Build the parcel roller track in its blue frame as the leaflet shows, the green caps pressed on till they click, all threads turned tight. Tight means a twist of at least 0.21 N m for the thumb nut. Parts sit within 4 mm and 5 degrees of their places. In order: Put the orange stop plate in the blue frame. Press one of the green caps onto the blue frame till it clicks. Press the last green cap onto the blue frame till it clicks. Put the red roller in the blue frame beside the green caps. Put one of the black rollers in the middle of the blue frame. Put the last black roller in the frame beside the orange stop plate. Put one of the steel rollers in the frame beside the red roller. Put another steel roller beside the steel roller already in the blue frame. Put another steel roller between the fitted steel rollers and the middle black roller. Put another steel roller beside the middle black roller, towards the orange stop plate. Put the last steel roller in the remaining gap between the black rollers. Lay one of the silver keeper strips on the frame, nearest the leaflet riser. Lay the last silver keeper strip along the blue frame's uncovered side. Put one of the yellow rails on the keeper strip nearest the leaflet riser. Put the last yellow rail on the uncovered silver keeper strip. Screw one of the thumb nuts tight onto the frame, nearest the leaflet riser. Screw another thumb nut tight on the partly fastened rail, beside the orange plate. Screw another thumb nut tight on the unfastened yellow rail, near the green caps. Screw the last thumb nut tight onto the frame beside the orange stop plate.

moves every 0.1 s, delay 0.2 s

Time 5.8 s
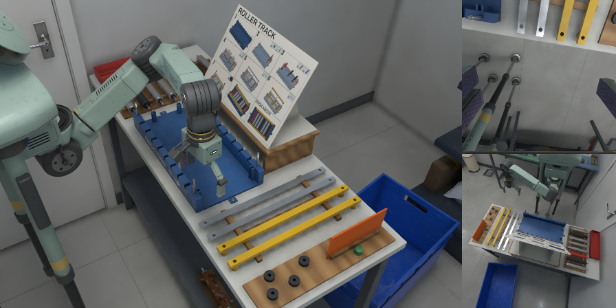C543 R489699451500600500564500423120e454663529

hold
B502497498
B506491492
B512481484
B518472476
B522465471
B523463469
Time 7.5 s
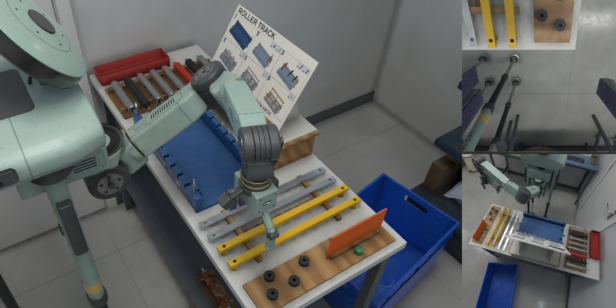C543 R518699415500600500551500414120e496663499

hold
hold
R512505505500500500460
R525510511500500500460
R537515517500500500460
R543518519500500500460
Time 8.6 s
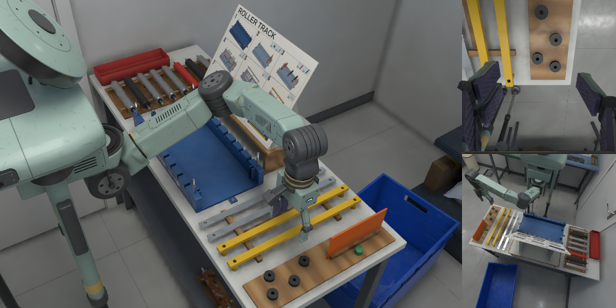C543 R544709427499600500551500414079e500672502

R549520521500499499460
R550520522501499499464
R549520522
R548519521
R545518520
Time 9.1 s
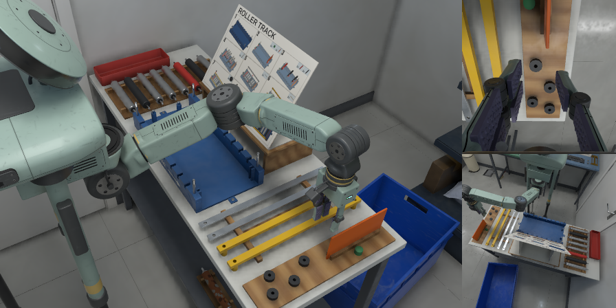C543 R569720438499600500551501414033e504680498

R541516518
R533513514
R526510510500500498500
R518507507
R510503504
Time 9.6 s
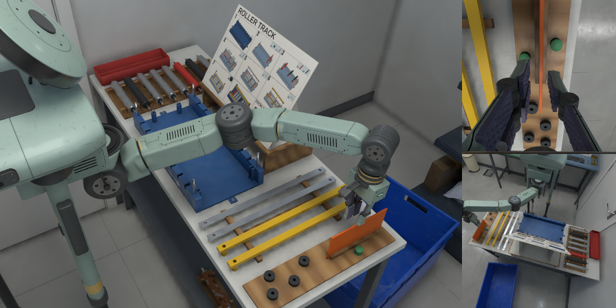C543 R589728447499600500551501414020e510686486

hold
hold
hold
R501510500
R501519500
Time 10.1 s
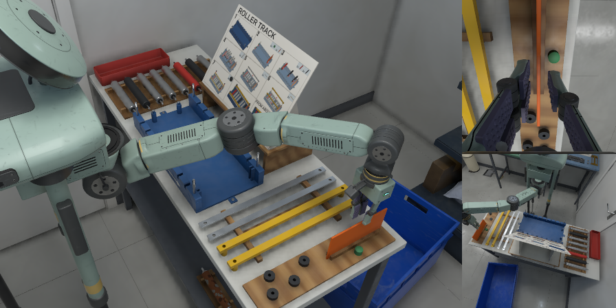C543 R592729449500600500551500414020e511687482

R500523501
R500520501
R500514500
R500509499
R500505500
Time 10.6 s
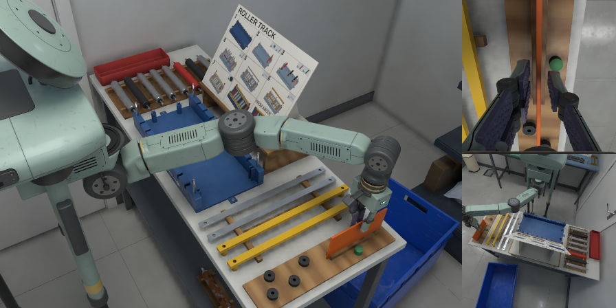C543 R593738449500600500551500414020e511691485

hold
hold
R500499500500501500480
hold
hold
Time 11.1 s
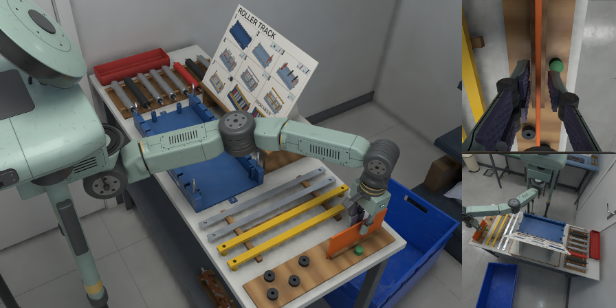C543 R593740449500600500551500414020e511692486

hold
hold
hold
hold
hold
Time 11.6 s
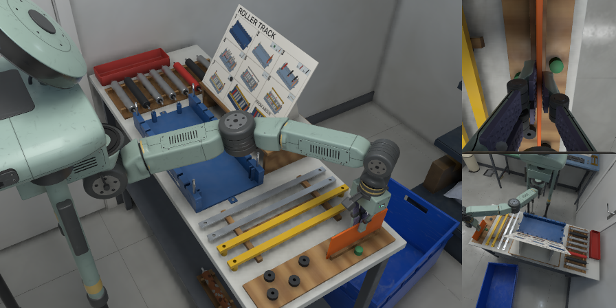C543 R593740449500600500551500414005e511692486

R499486500
R495472501
R480466504
R463471508
R450481512
R443490514
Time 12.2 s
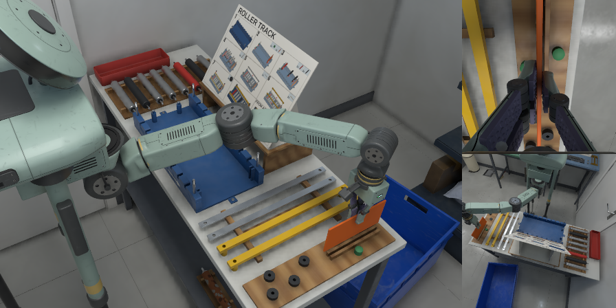C543 R588730450501600500551500414004e510688488

R442495515
R442496515
R443496517
R444496518
R445497521
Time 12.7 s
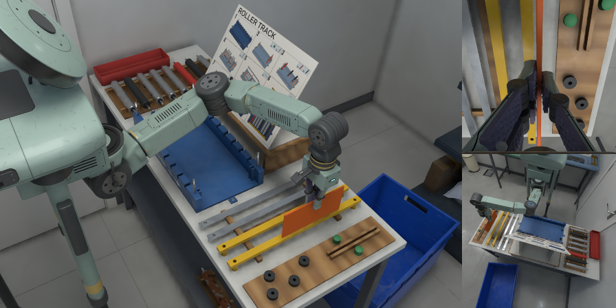C543 R559725457502600500551499414004e496683516

R446497523
R447497526
R449497529
R451498535
R456499540e446497529
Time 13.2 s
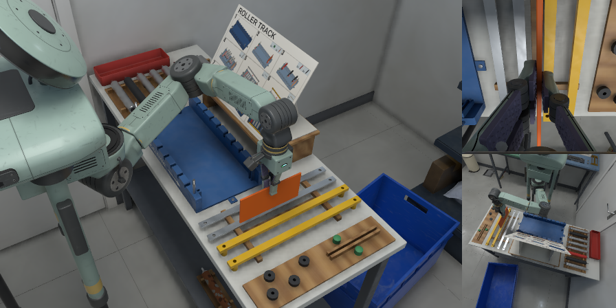C543 R531723469501600500551500414004e478682536

R462499544e440492525
R466499545500499501500e443499521
R472501541e450503516
R476503534e453496510
R483504525e465495505
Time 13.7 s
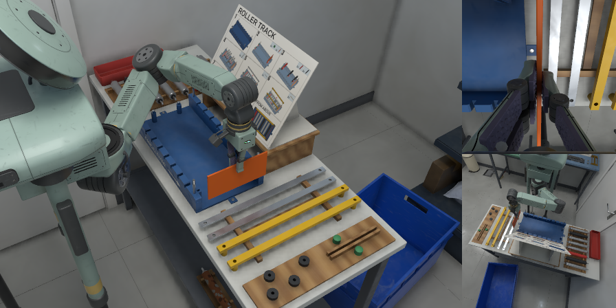C543 R510723490501600500551499414004e449682550

R488505518e476500504
R494504509
hold
hold
hold
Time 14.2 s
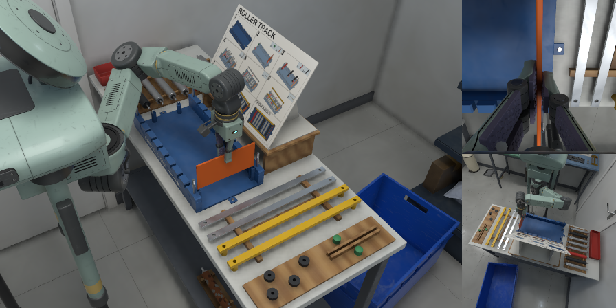C543 R503725499500600500551500414004e433682554

R500501500
R500502500
R500504500
R500505500
R500505500
R500505500
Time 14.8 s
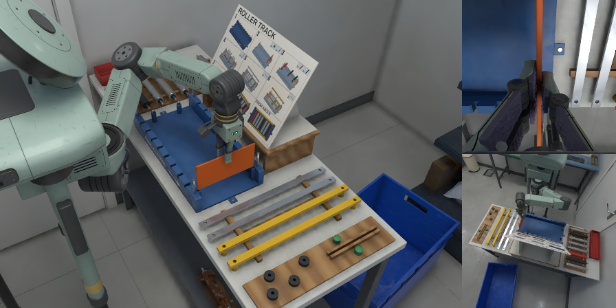C543 R504726499500600500551500414004e433682554

R500504500
hold
hold
hold
R500508500
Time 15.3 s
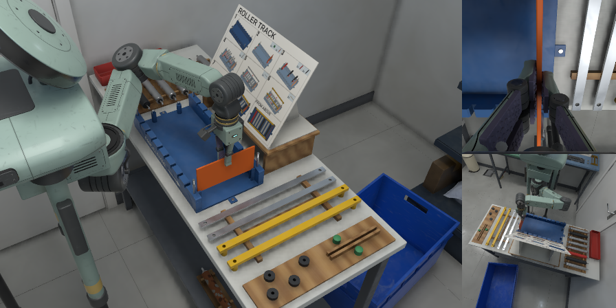C543 R504728499500600500551500414004e433684554

R500516500
R500520500
R500518500
R500515500
R500512499
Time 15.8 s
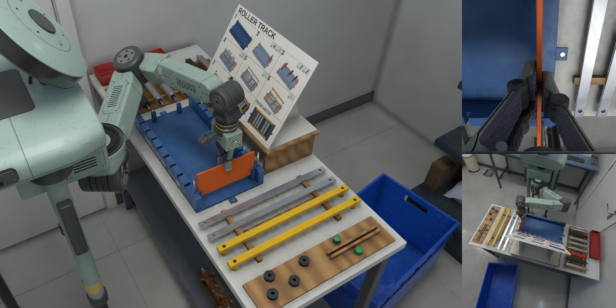C543 R504735499500600500551500414004e434686555

R500508500
R500505500
hold
hold
R500500500500500500512
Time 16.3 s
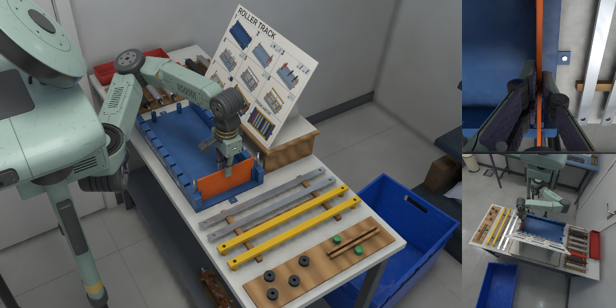C543 R504740499500600500551500414004e434689556

hold
hold
hold
hold
hold
hold
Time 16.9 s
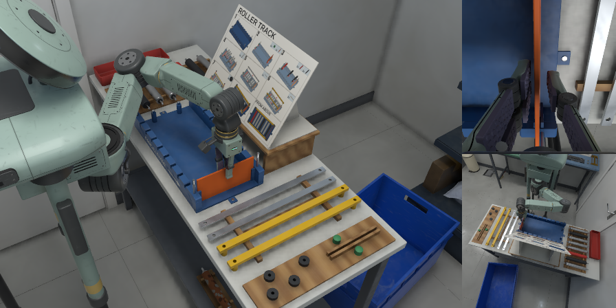C543 R504740499500600500551500414018e434689556

R500498500
R500487500
R502475499500499500509
R512472492500495500500
R524478484500489500500
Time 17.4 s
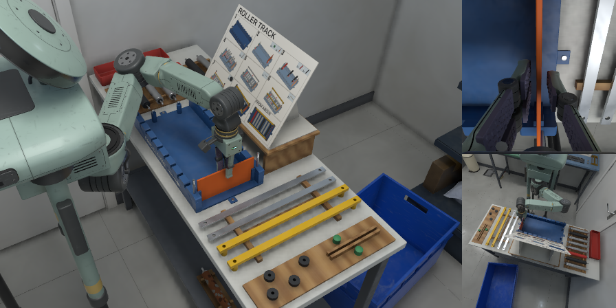C543 R504738499500600500551500414018e434688555

R534491479500485500500
R538500476500483500500
R540505474500482500500
R541506474500481500500
R541506475500481499500e543499480
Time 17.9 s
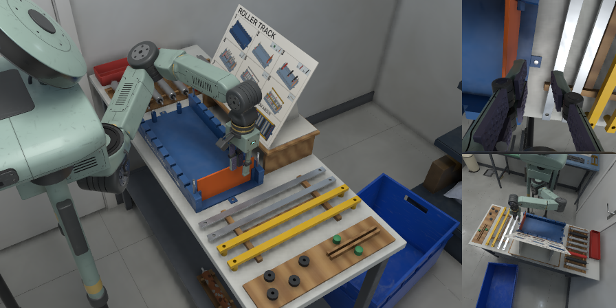C543 R516729491500600500567500426027e448679550

R541506475500481499500e543508481
R542507474500481499500e542507478
R541507474500482499500
R541507474500481499500
R541507474500481499500
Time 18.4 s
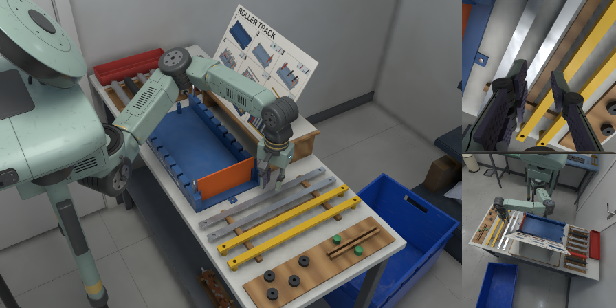C543 R538732478499600500588501453027e471678539

R541507475500481499500
R540507475500482499500
R541507475500481499500
R541508475500481499500
R539510476500482498500
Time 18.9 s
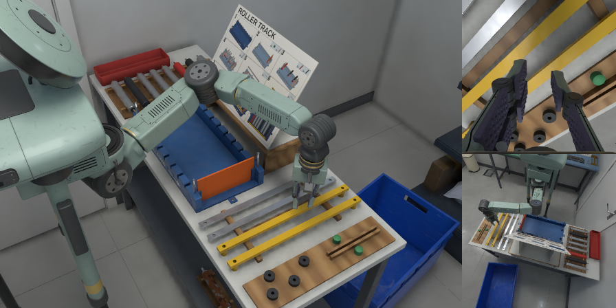C543 R559735465499600500599501484027e490679522

R537514477500483498500
R531520481500486499500
R523524486500490499500
R512522494500495499500
R505519498500498499500
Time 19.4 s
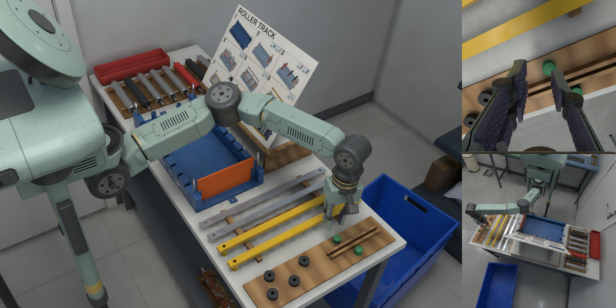C543 R578742453499600500599501515027e504684504

R501511500
hold
hold
hold
R500507500
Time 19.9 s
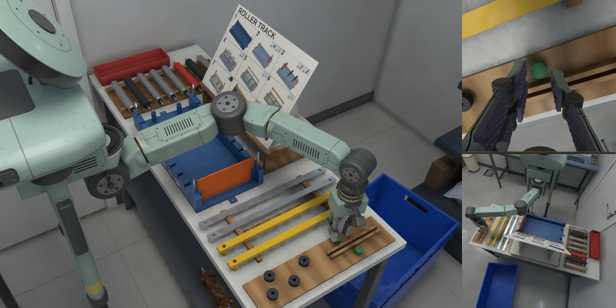C543 R581749451500600500598500520027e506688501

R500514501
R500517501
R500515501
R500510500
R500506500
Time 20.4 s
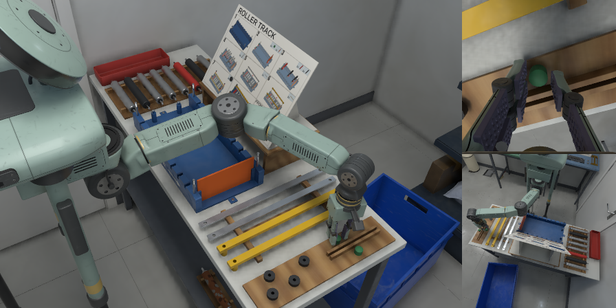C543 R581754451500600500598500520027e506690502

R500503500
hold
R500500500
R500499500500500500483
hold
hold
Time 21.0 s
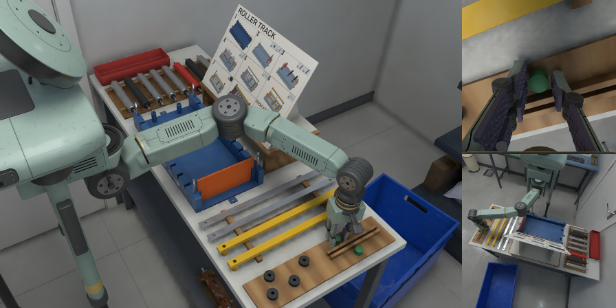C543 R581757451500600500598500520027e506692502

hold
hold
hold
hold
hold
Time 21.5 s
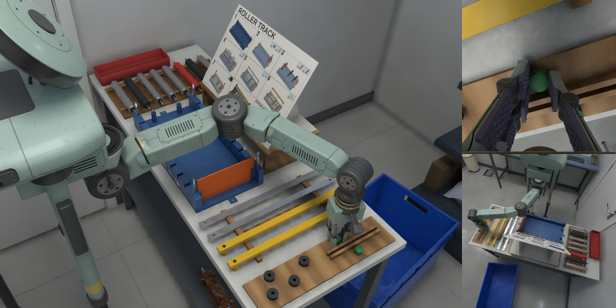C543 R581756451500600500598500520020e506692502

R499486500
R498471501
R491459507
R482459514
R471464522
R463474528
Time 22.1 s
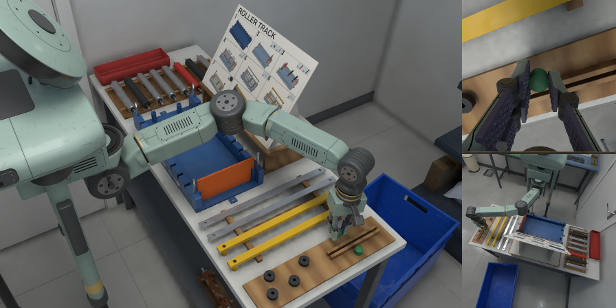C543 R580747452500600500598500519020e505687503

R457483533
R455489534e465494543
R455492534e465503542
R455493534e463504540
R454494535e459500537
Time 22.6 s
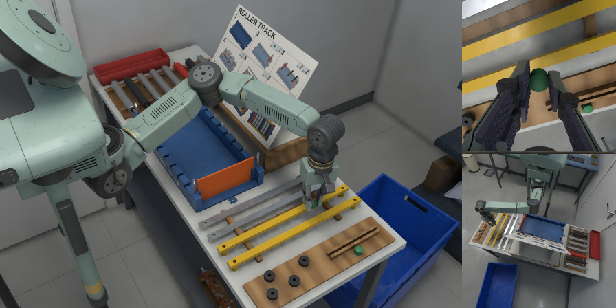C543 R561734467501600500598499520020e489677523

R455494535e456496532
R455494536e453497530
R455494536
R456495536
R456496536
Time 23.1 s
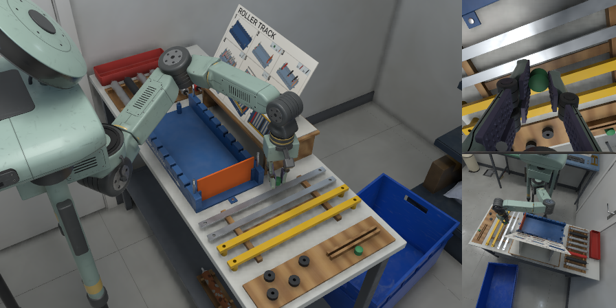C543 R537730484501600500598499519020e467677541

R456495537
R456495538
R456495538e442502510
R457496538e441501505
R458496538
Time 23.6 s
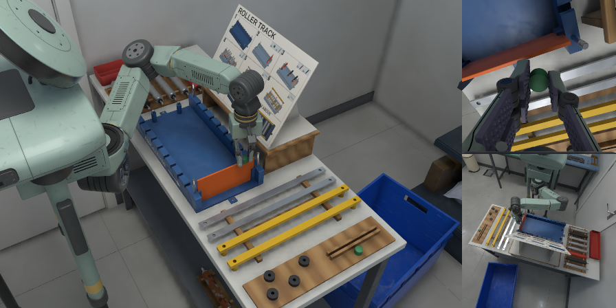C543 R514727503501600500598499520020e439679552

R459497539
R459497540e447511497
R458498541e445507492
R459498541e445497485
R460498541e449494481
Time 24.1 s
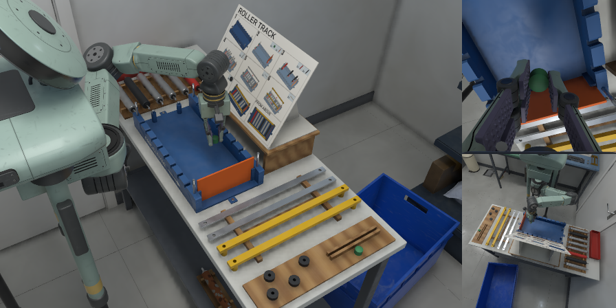C543 R495725521501600500598499520020e409683553

R461498543e454498481
R462499542e459495479
R463500543e464497480
R463500544e470505484
R463500544e474502483
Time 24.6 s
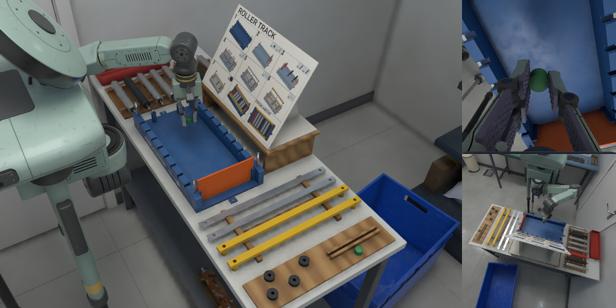C543 R472724544501600499598500519020e383682544

R463501544e477494481
R463503543e481498485
R464508543
R467517539
R472525534
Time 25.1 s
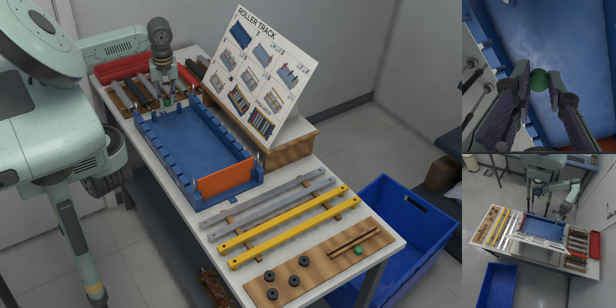C543 R452725567500600499598500519020e370682535

R480530525
R488532515
R495527507
R499521502
R500511500
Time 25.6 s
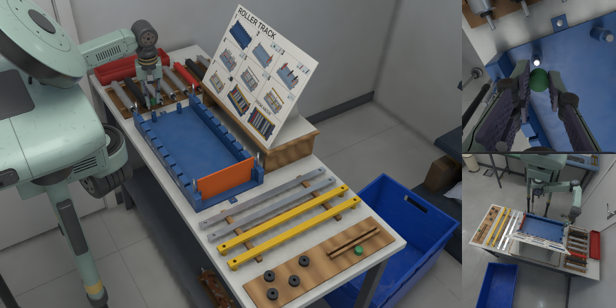C543 R439737582500600499598500520020e365691534

hold
R500500500
hold
hold
R500502500
R500503499
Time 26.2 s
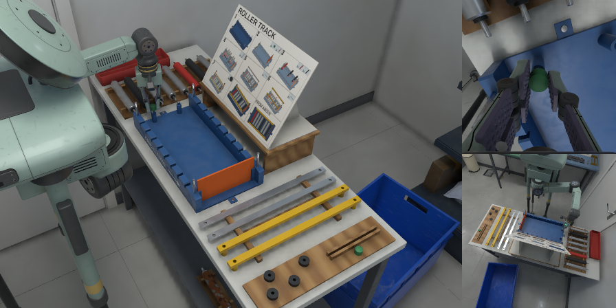C543 R439743583500600500598500520020e364694534

R500505499
R500505500
R500507500
R500507500
R500508500
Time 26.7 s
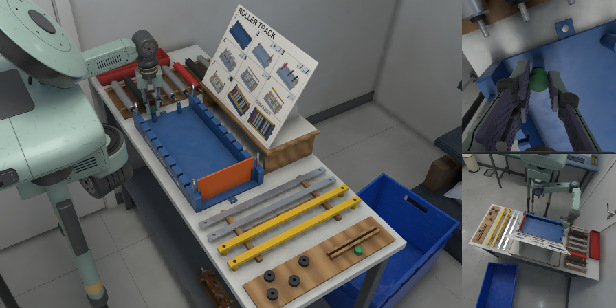C543 R439744583500600500598500520020e364695534

R500507500
R500507500
R501508500
hold
hold
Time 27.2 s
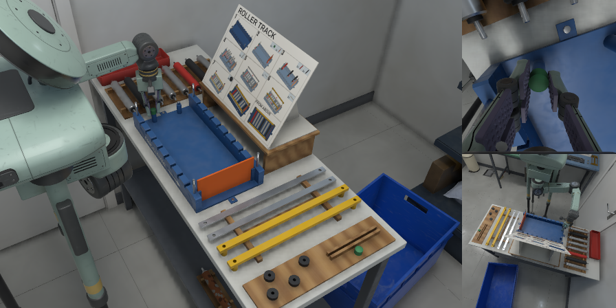C543 R439747583500600500598500520020e364696534

R500504500
R500501500499500500510
R500500500
hold
hold
hold
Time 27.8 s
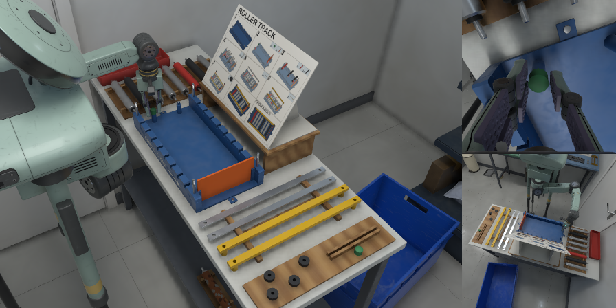C543 R439747583500600499598500520028e364696534

hold
R501485500
R502471498500499500497
R508460491
R516461482500498500500
R526471471500497500500
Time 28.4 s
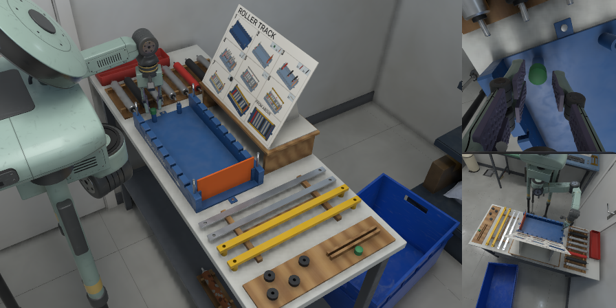C543 R439741582500600500598500520029e364693534

R533484463500495500500
R537494458500495500500
R538498458500495500500
R538500458499495500500e520485509
R539500457499494499500e524484510
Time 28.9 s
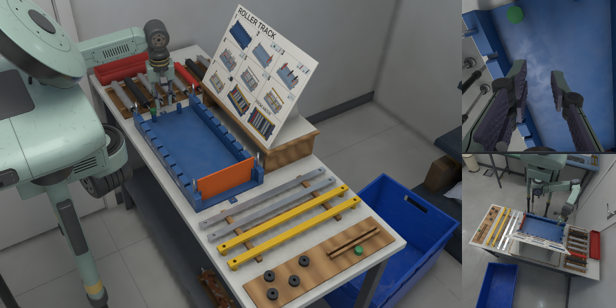C543 R453728567500600500596500526027e370684536

R540501456499494499500e528483511
R539501457500495499500
R539501459500495500500e536494517
R540501459499495500500e542501520
R542501458499495499500e547501519
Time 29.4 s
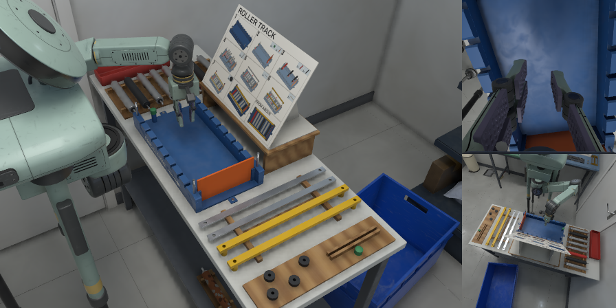C543 R473728545500600501593500536027e383675541

R540501459500495499500e549504518
R541501458500494499500e554501514
R542502459499494500500e558502511
R541502461499495500500e558503507
R542501460500495499500e560503503
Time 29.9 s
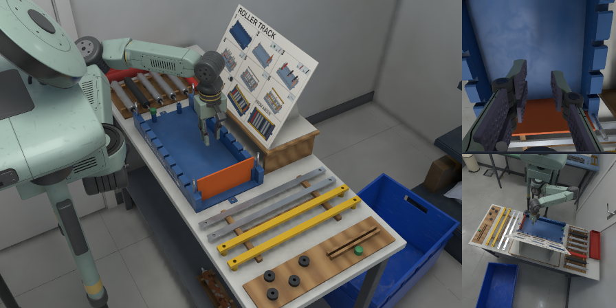C543 R494729524500600501590500544027e408675550

R542502460500495499500e561508500
R542502461500495499500e560506495
R544502461499495499500
R544502462500495499500
R544502462500495499500
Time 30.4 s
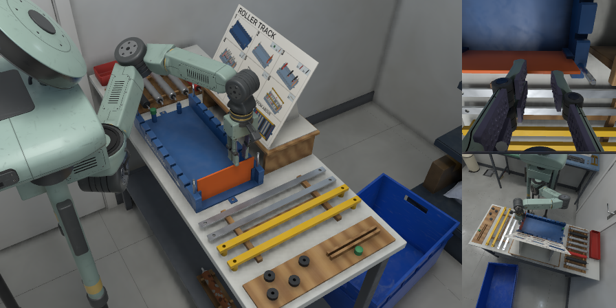C543 R515730503499600500585500552027e440677551

R543503464500495499500e554510480
R545503464500495499500e554515478
R546504464500495499500
R546503465500495499500
R546503465500495499500
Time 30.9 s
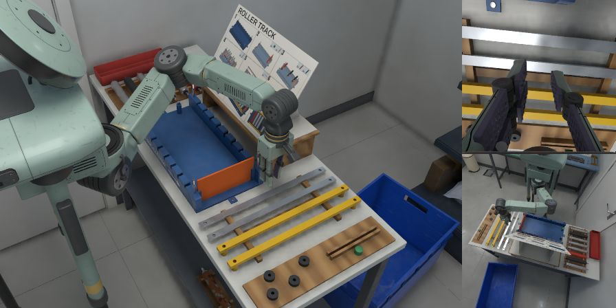C543 R538731484499600500580501560027e469679540

R547504466500495499500
R546504467500495499500
R546504467500495498500
R547504467500495498500
R547504467500495498500
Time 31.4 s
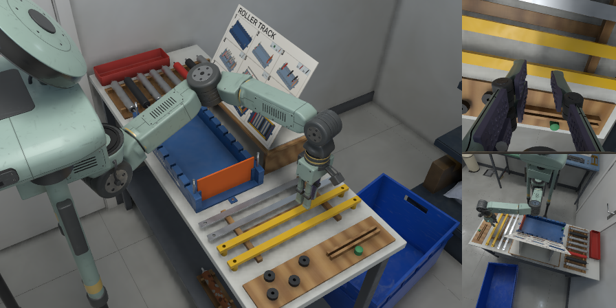C543 R562733465498600500574501567027e492680521

R547505467500495499500
R545511469500496499500
R542517471500496498500
R532525479500497498500
R521528487500498498500
